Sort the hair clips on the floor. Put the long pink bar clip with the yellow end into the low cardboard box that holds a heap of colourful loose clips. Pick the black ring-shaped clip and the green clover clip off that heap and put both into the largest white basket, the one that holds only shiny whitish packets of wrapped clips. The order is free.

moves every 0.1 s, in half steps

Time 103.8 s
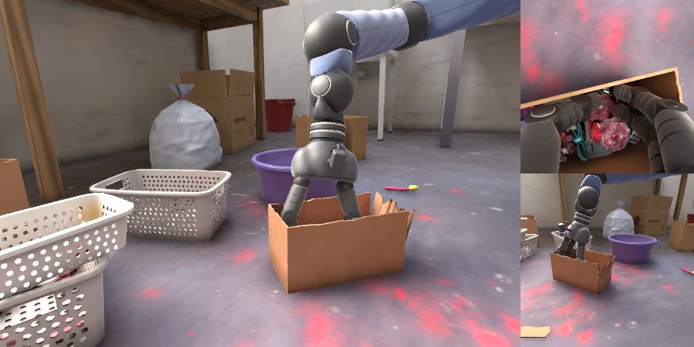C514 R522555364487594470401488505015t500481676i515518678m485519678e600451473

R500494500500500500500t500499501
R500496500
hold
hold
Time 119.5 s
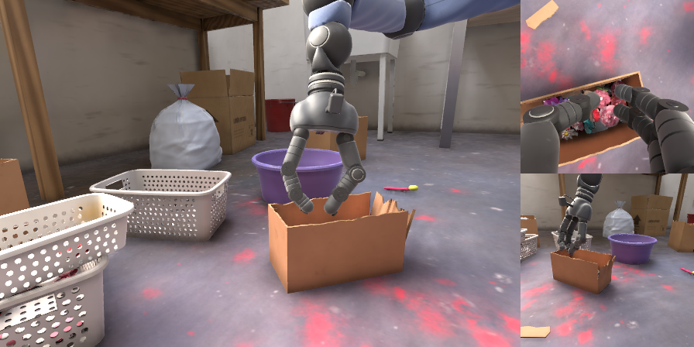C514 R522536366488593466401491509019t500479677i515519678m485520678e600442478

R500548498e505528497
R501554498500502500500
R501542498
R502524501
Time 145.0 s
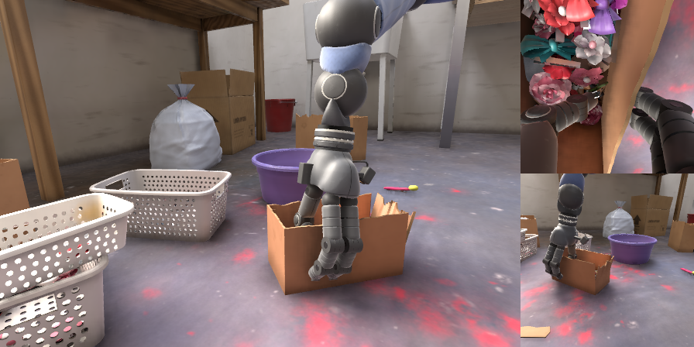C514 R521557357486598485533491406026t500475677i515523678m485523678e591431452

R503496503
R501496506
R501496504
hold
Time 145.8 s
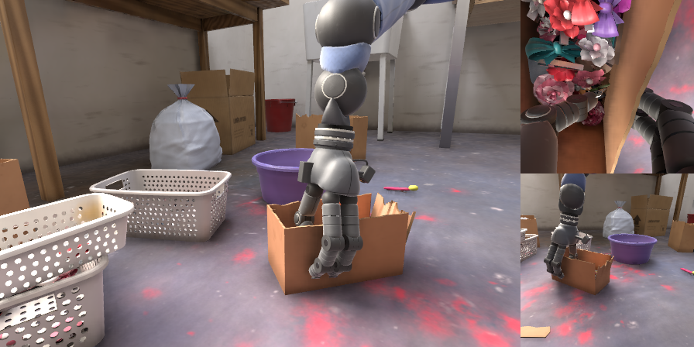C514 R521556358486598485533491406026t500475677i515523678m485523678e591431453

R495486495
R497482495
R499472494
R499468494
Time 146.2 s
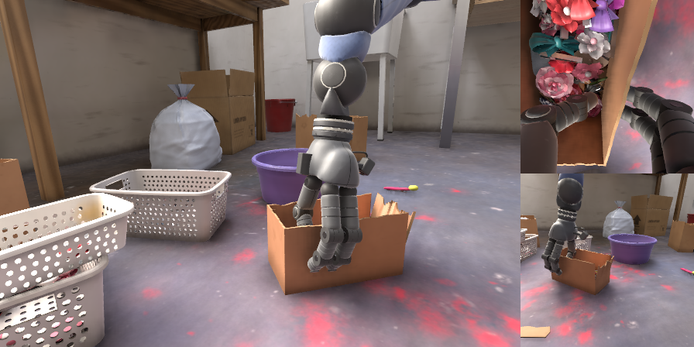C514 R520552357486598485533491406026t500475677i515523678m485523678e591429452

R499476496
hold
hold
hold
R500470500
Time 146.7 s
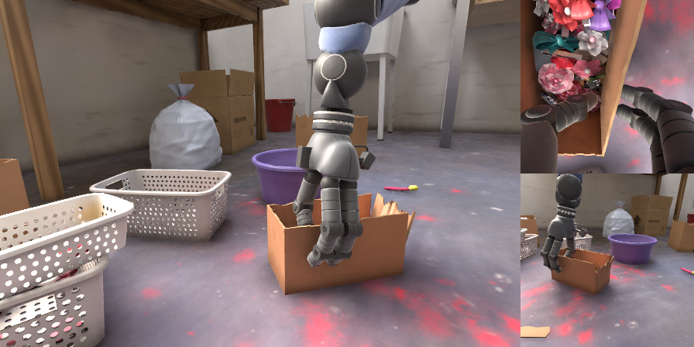C514 R520550356486598485533491406026t500475677i515523678m485523678e591428452

R500442500t500505500i500496500m500496500
R498422500500504500500t500503499i500498499m500498499
R500426502499510496500t500506498i500495499m500495499e499464504
R499448504497520495500t500501500i500499500m500499500
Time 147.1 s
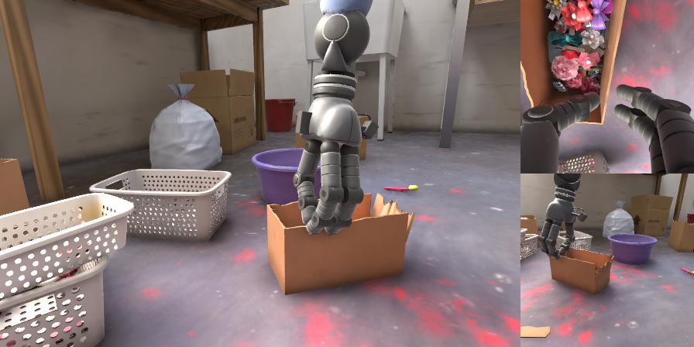C514 R520536357486598485530490405019t500479676i515521677m485521677e591420455

R501474506496528491500t500505499i500497500m500497500
R502492508493532489500t500500501i500499501m500499501
R499492506494534491500t500502500i500498500m500498500
R501494506494534491500t500498501i500501500m500501500
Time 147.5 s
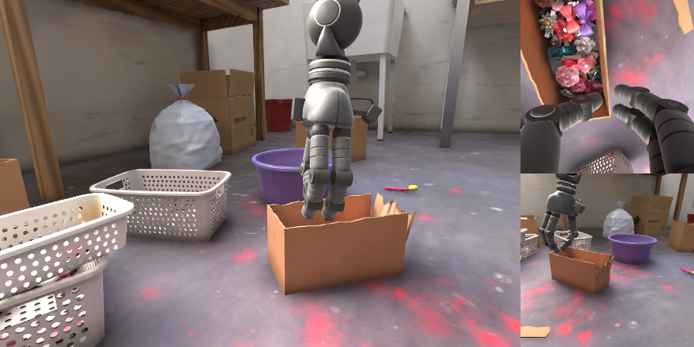C514 R520533358489598484505484401015t500481676i515519678m485519678e591421457

R503496505494532491500i500500501m500500501
R502496508494532491500i500500501m500500501
R499496506494534491500i500499500
R502498508494534491500i500500499e502514510
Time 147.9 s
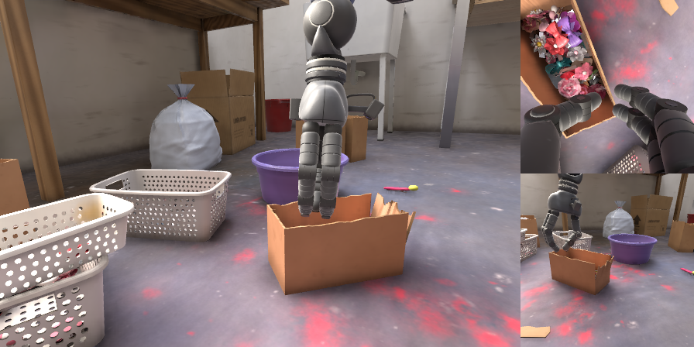C514 R520532359491598481478480404016t500480677i515519679m485519679e592425460

R502498508494532491500m500500499
R501496506494532491500
R503496505494534491500
R501496506494534491500
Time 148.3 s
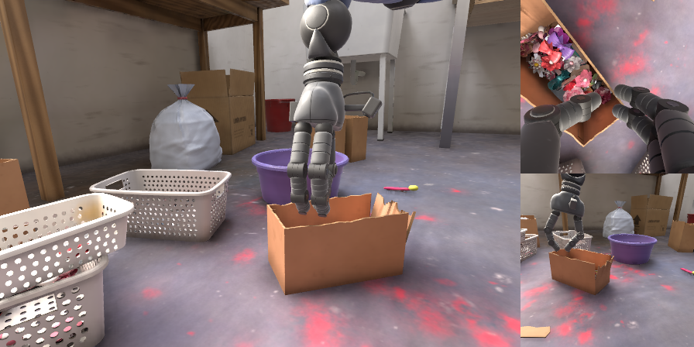C514 R521532361493597478453478414016t500480677i515519678m485519678e593428463

R502498508494532491500
R502500508494532491500
R501498506494534491500
R501496506494534491500
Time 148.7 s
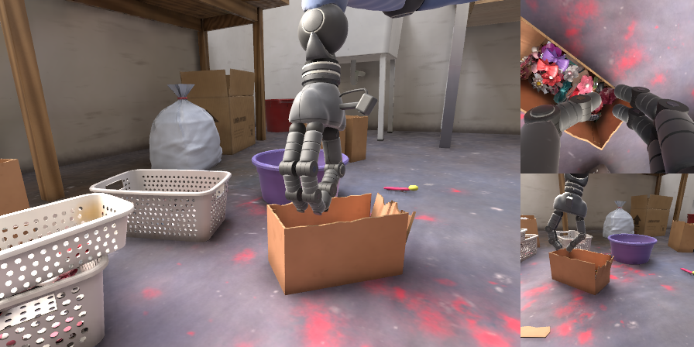C514 R521532362493597475432478431016t500480677i515519678m485519678e594431466

R502498508494532491500e505514513
R502498508494534491500
R501496506494534491500
R502498508492534492500
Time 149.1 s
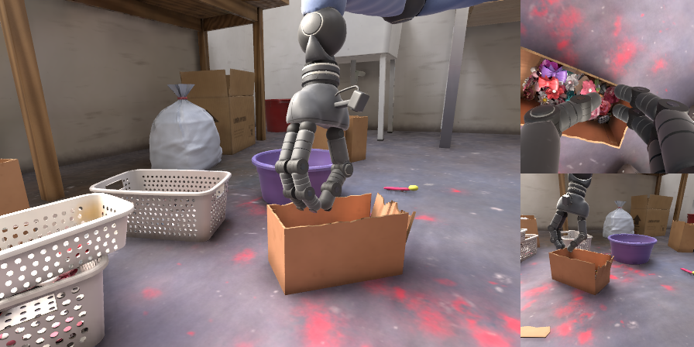C514 R521533364493596473415480452016t500480677i515519678m485519678e595434470

R501498506492534492500
R502500508494534491500
R501500506494532491500
R501502506494532491500
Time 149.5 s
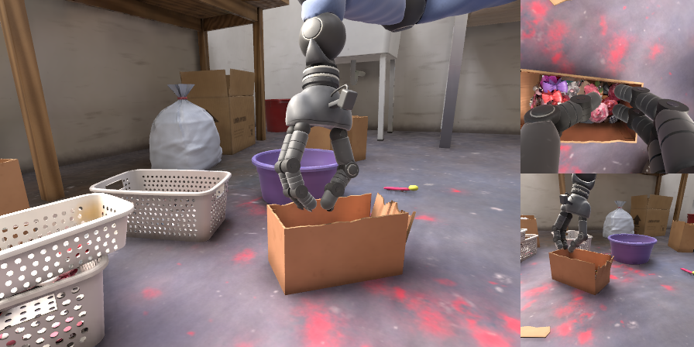C514 R521533365492595469404485476016t500480677i515519678m485519678e597439474

R501502506494534491500e507516513
R503506505494532491500
R503514505494528491500
R501532504497518495500
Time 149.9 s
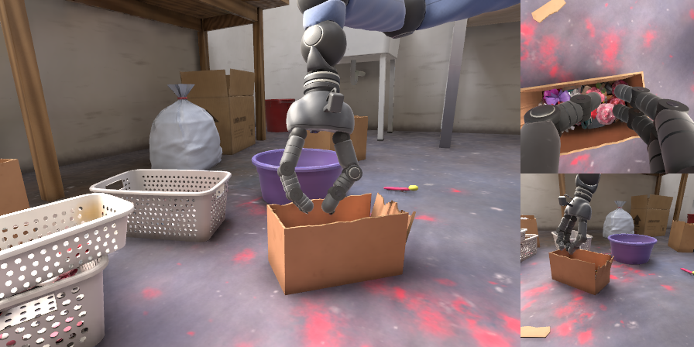C514 R522535366491594467400491501016t500480677i515519678m485519678e599442477

R500548500498508499500
R499552496
R499542496
R501524498500500502500
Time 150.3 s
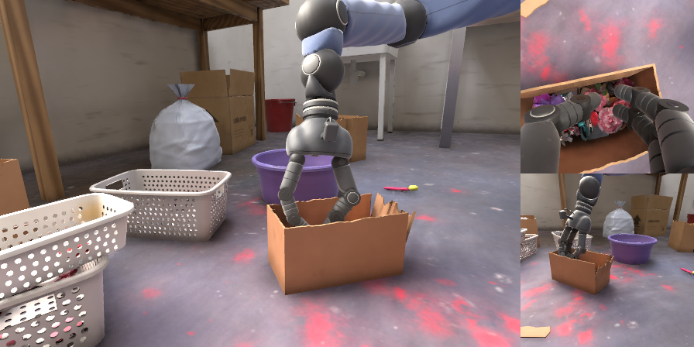C514 R522546366491594466400492505016t500480677i515519678m485519678e600449475

hold
hold
R500496500
hold
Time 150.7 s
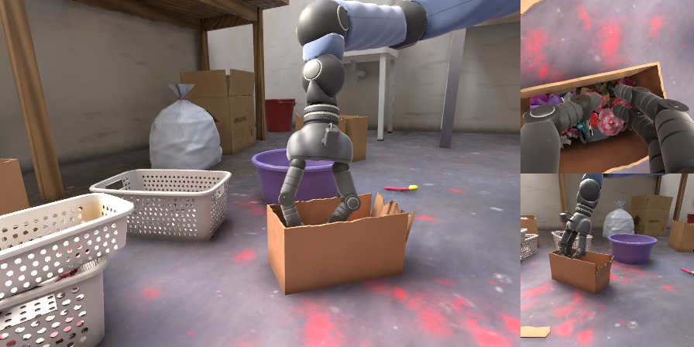C514 R521547366490594466400492505016t500480677i515519678m485519678e600449475

R502498500504500501500
R503502497510498500500
R502504493516496500500
R502504493521494501500e479480447
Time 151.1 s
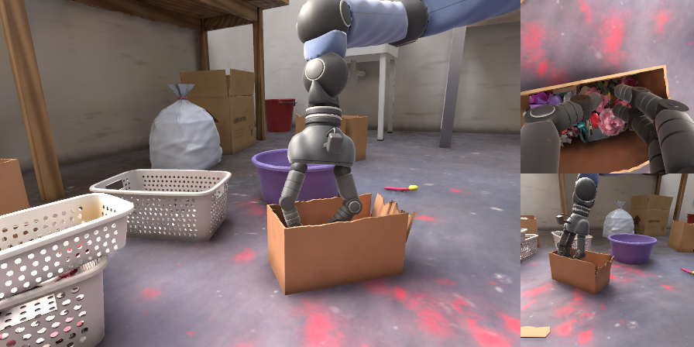C514 R522549365491596474400491502016t500480677i515519678m485519678e598448471

R504504493523494501500
R504506493521496501500
R504506493519496502500
R501504496515496501500
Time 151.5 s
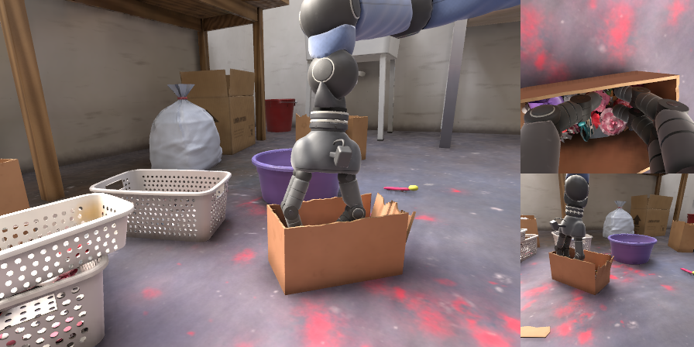C514 R523551364491599488400491497016t500480677i515519678m485519678e595444460

R501504496511498502500
R501506498
R501506498
R500506500
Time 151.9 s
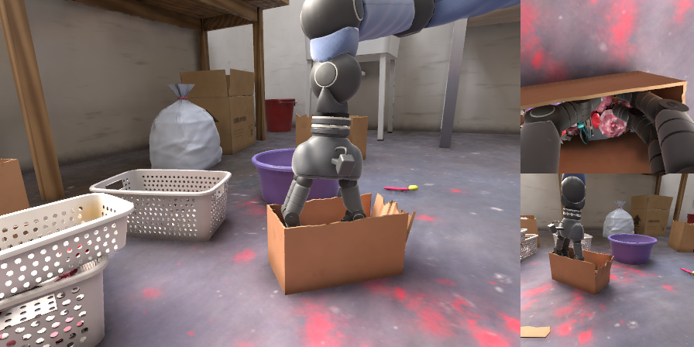C514 R523553364491599491401490496016t500480677i515519678m485519678e594444456

R502506500
hold
R500498500
hold
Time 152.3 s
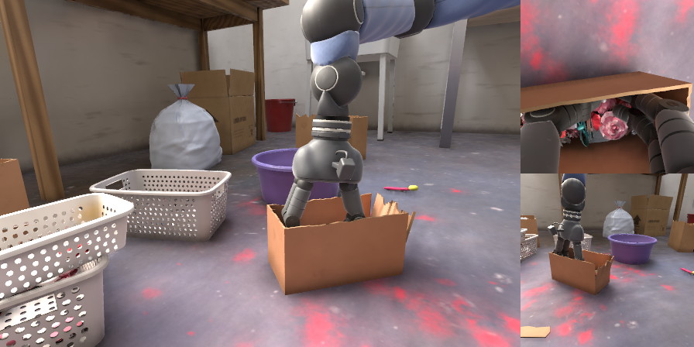C514 R523554364491599491401490496016t500480677i515519678m485519678e594445456

hold
Rt500503500i500497500m500497500
Rt500503499i500499500m500499500
R498498499t500503500i500498500m500498500
R496500499t500503499i500498500m500498500
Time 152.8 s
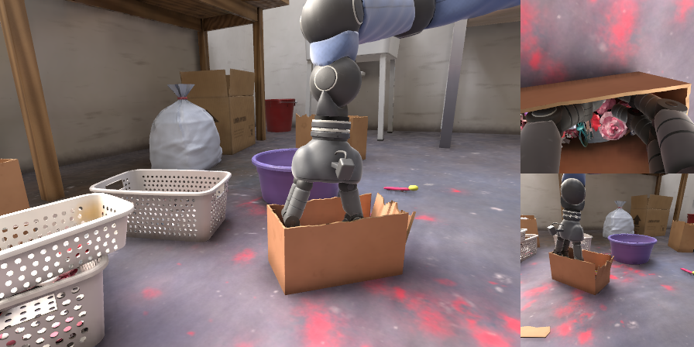C514 R522554364491599491401490496012t500483676i515517678m485517678e594445456

R496502499t500507498i500495499m500495499
R496502499t500501500i500499500m500499500
R498500499t500504499i500497499m500497499
R498498499t500496502i500501501m500501501
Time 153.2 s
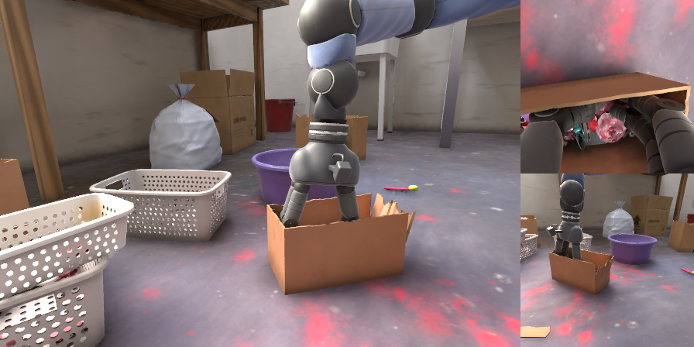C514 R522555364491599491401490496005t500487675i515514677m485514677e594446455

Rt500496502
R500498500t500495502
hold
hold
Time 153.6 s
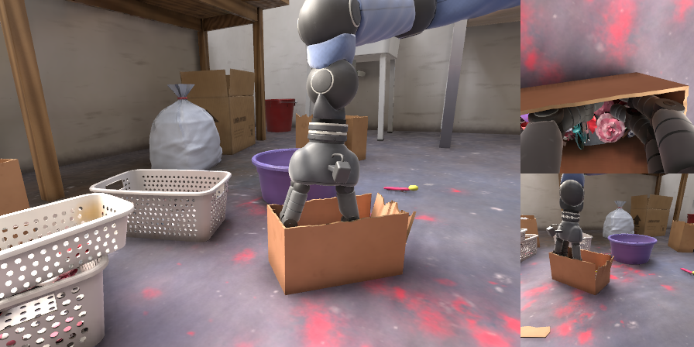C514 R521555363491599491401490496009t500484677i515516678m485515678e594446455

hold
hold
Rt500497501
hold
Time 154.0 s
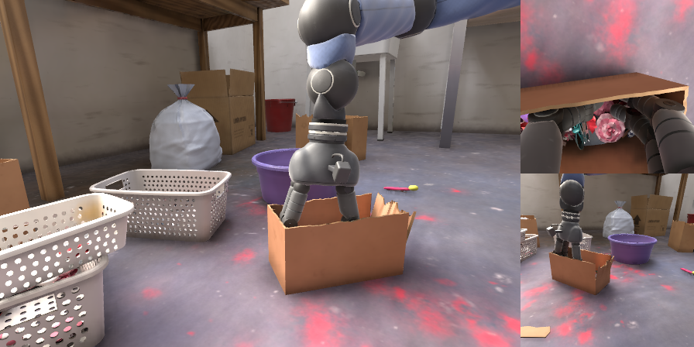C514 R521555363491599491401490496010t500483677i515516678m485515678e594446455

hold
hold
hold
hold
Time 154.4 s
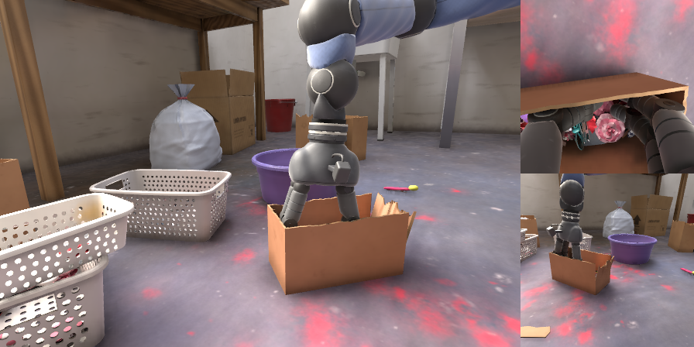C514 R521555363491599491401490496010t500483677i515516678m485515678e594446455

hold
hold
hold
hold
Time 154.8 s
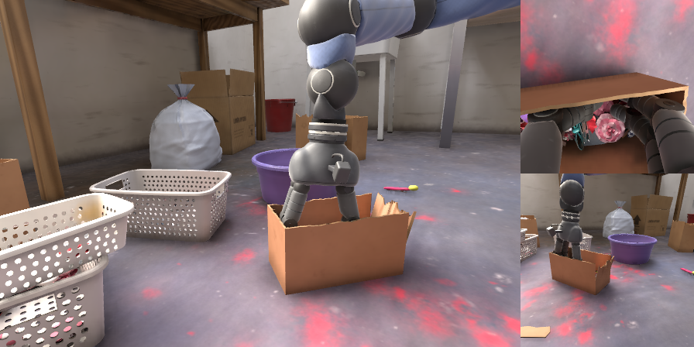C514 R521555363491599491401490496010t500483677i515516678m485515678e594446455

Rt500500501i500498500m500498500
Rt500505500i500495500m500494500
Ri500495500
Rt500506500i500494500m500494500
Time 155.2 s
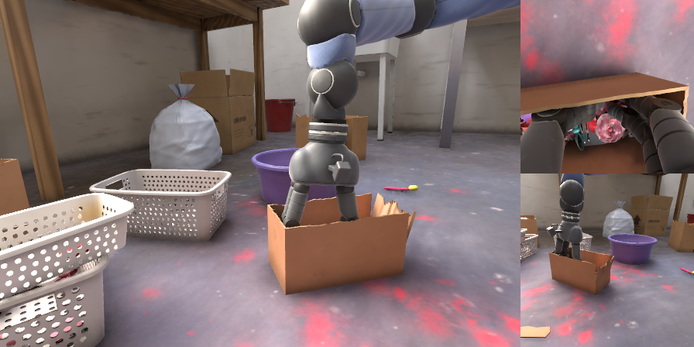C514 R521555363491599491401490496002t500487677i515511678m485511678e594446455

Rt500506500i500494500m500495500
Rt500503499i500497499m500497499
Rt500506497i500495498m500495498
Rt500506497i500495498m500495498
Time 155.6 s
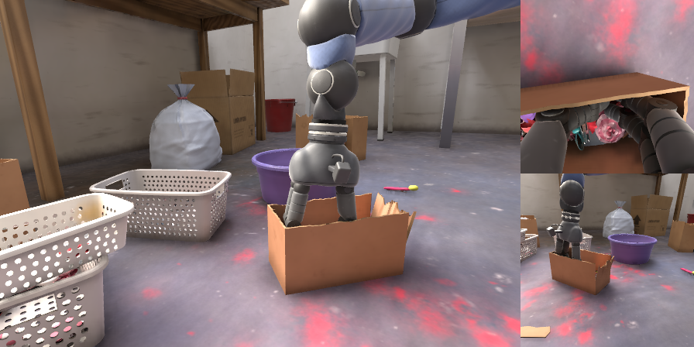C514 R521555364491599491401490496000t500492676i515507677m485506678e594446455

Rt500506498i500495498m500495498
Rt500502500i500498500m500498500
Rt500503499i500498499m500497499
Rt500505498i500496499m500496499
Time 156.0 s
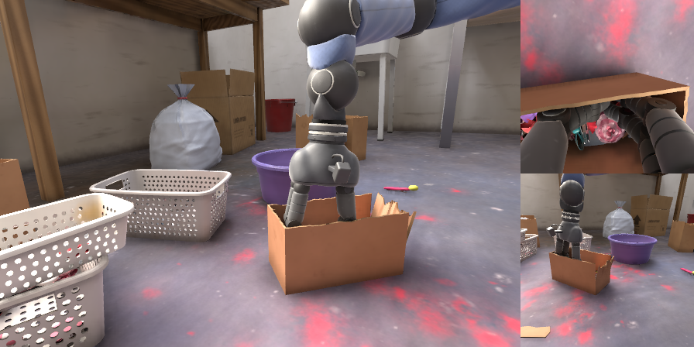C514 R521555363491599491401490496000t500493676i515506678m485506678e594446455

Rt500504499i500497499m500497499
hold
Rt500503499i500498499
Rt500502499m500499499
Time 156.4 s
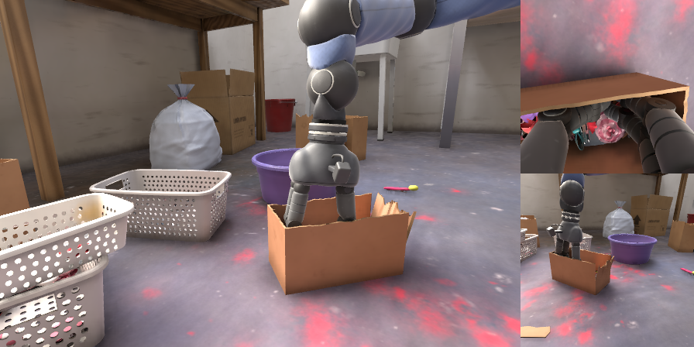C514 R521555363491599491401490496000t500493676i515506678m485506678e594446455

hold
Rm500498499
Rt500501500i500499500m500499500
hold
hold
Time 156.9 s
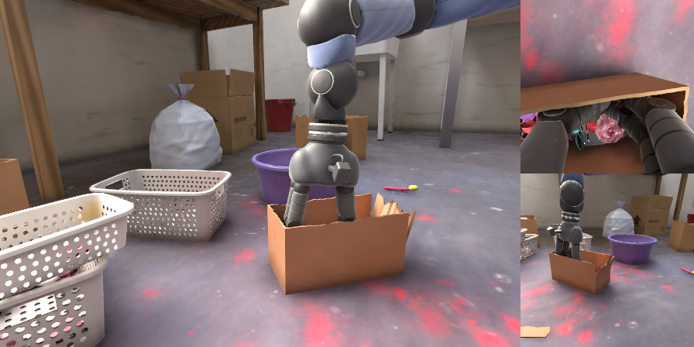C514 R521555363491599491401490496000t500493676i515506678m485506678e594446455

Rt500501500i500499500
Rm500499500
Rt500500499
Rt500500499i500500499m500500499
hold
Rt500501499i500499499m500499499
Rt500503499i500498499m500498499
R500494500
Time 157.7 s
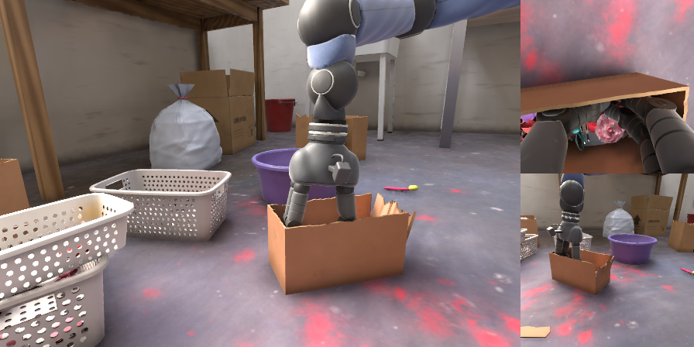C514 R521555363491599491401490496000t500493676i515506678m485506678e594446455

R500488500
R500482500
R500480500
R500480502t500501500i500499500m500499500
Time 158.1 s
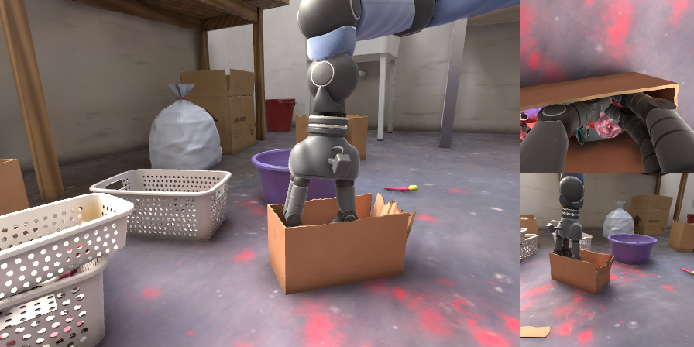C514 R521552364491599491401490496000t500493676i515506678m485506678e594444455

R500480502498500499500t500495500i500504500m500504500
R501482504492500500500t500489501i500510501m500511501
R502484508485502499500t500487500i500513500m500513500
R501488512479502499500
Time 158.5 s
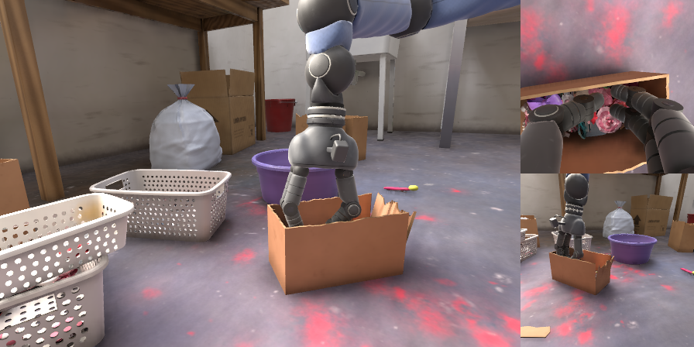C514 R521549365491598483400490498011t500482676i515516678m485516678e595444461

R499488515473504500500t500495500e521518569
R499490515475504500500
R500492510480502501500
R501494506485502499500
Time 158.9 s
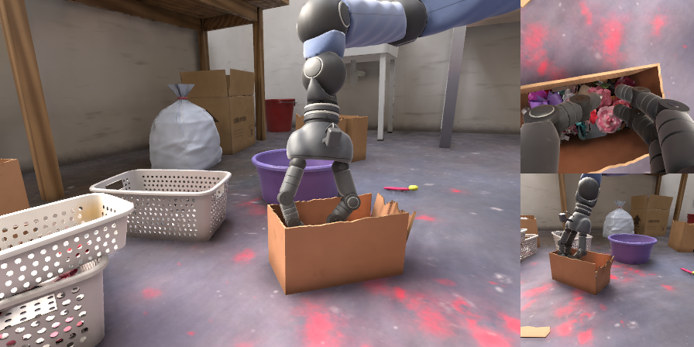C514 R521547367490594468400490502018t500479676i515520678m485520678e599447474

hold
R500496500498500500500
hold
hold
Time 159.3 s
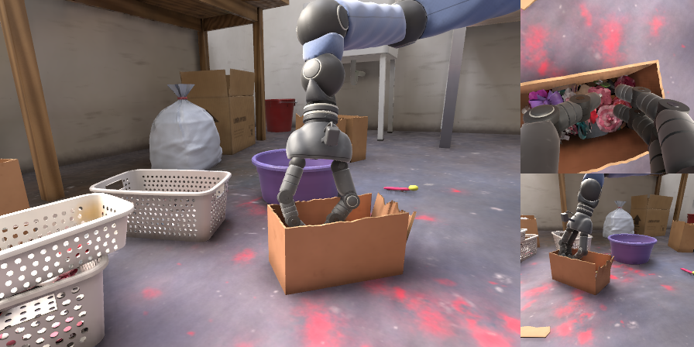C514 R521547367490594466400491502018t500479676i515520678m485520678e600448476

R500468500
R500440500500498500500t500495500i500504500m500504500
R500426498500492502500t500494500i500506500m500506500
R501436496503486505500t500494500
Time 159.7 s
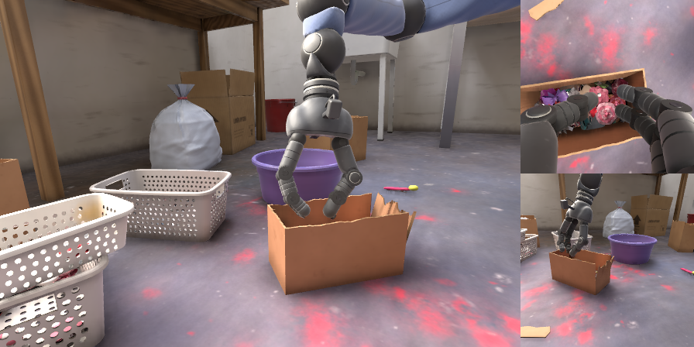C514 R521535367490593466401489498026t500475676i515524678m485523678e600444478

R499452494504476507500e492470494
R501476494504468509500e491474490
R500490492503466512500
R500492492503466512500
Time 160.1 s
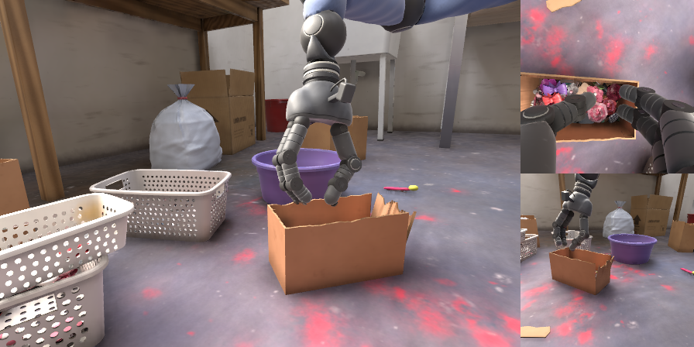C514 R521531365491594466405482474030t500473676i515526678m485526678e598438477

R501492494505466511500
R500492492505464511500
R500496492503464512500
R501496494503466512500
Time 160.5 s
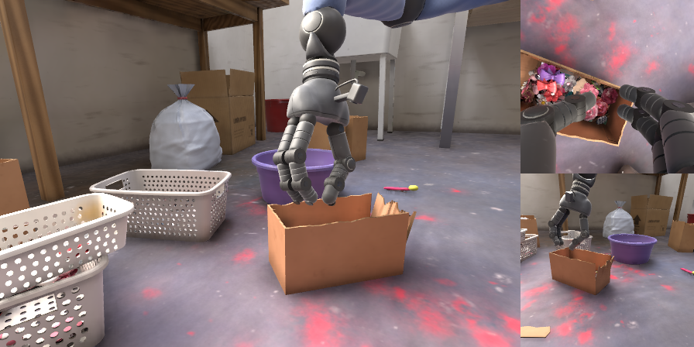C514 R521530364492594467418475449030t500473676i515526678m485526678e597435475

R501494494503466512500
R498494492505466511500
R500496492505466511500e492484483
R502496491503466512500
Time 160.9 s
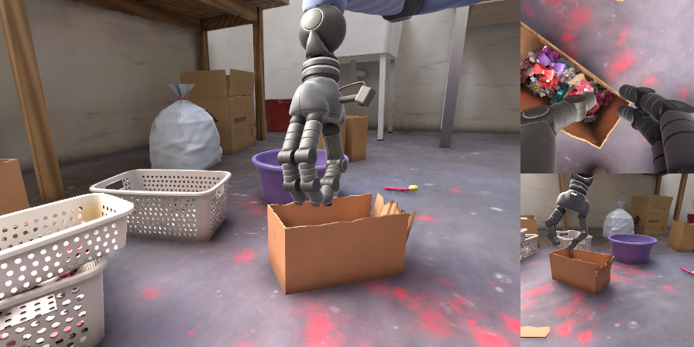C514 R521530362493594467437470429030t500473676i515526678m485526678e596432473

R501496494503466512500
R499496494505466511500
R499496494505466511500
R501496494503466512500
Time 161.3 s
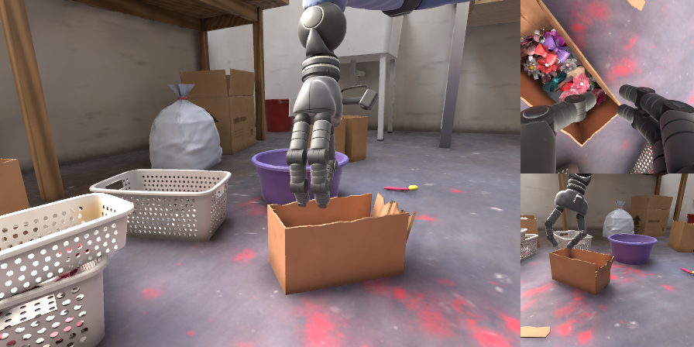C514 R521530361493595468460468414030t500473676i515526678m485526678e595429471

R500494492503466512500
R500496492505466511500
R500496492505466511500e497484486
R500498492503464512500
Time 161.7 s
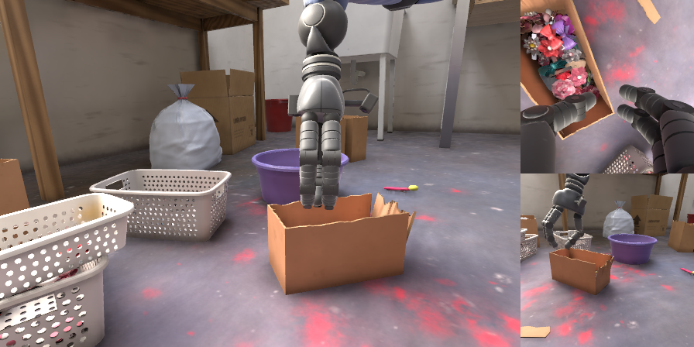C514 R521530359493595469488468406031t500473676i515526678m485526678e594426469

R501498494503464512500
R501498494505466511500
R500500492505466511500
R500504492503466512500
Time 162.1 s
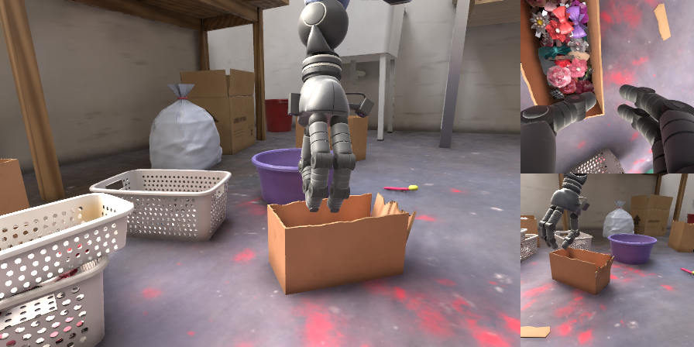C514 R521530358493595470516471406031t500473676i515526678m485526678e593423466

R502516493502472510500
R502526493502478508500
R501544496501488506500e499518488
R501558498
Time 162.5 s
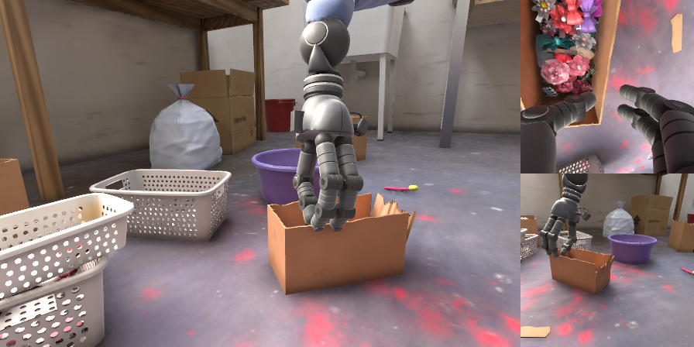C514 R521539356493595470530473408031t500473676i515526678m485526678e593425464

R501556498
R500544500
R502522500
hold
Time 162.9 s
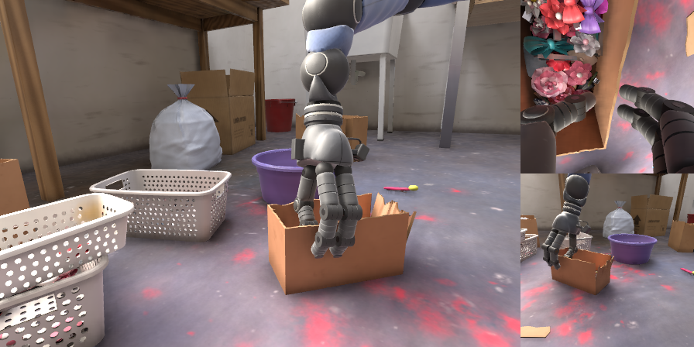C514 R521547356493595470530473408031t500473676i515526678m485526678e593430462

R500496500
hold
hold
R504496499
R508498500
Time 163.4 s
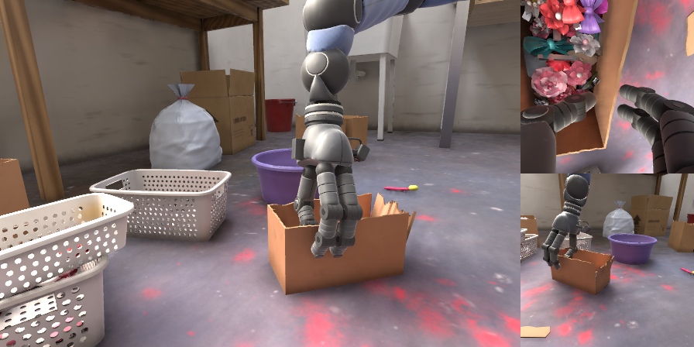C514 R521547356493595470530473408031t500473676i515526678m485526678e593431462

R513500501
R513500501
R511498502
R511498502
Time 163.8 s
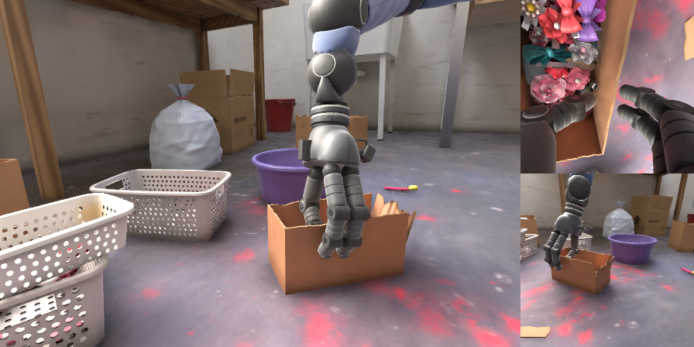C514 R524548356492595470530473408031t500473676i515526678m485526678e593431464

R511500502
R513500501
R512498499
R510498500
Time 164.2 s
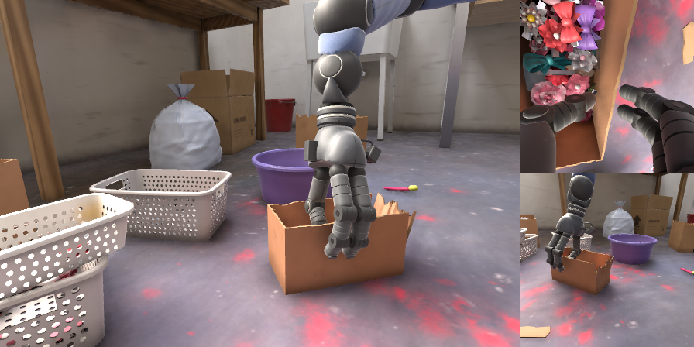C514 R526548357492595470530473408031t500473676i515526678m485526678e594431466

R511500502
R513500501
R512500499
R511500502
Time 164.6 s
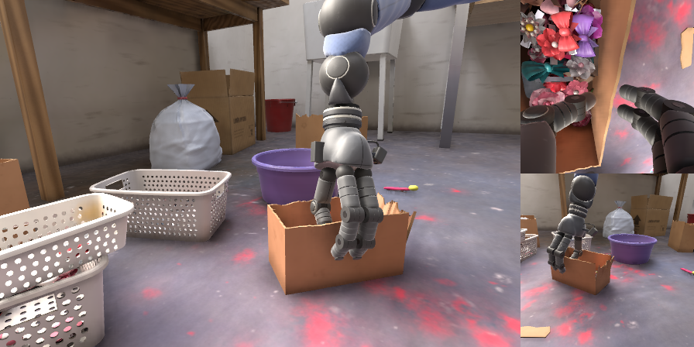C514 R529549357492595470530473408031t500473676i515526678m485526678e594432467

R509502502
R506504501
R506506499
R504506499
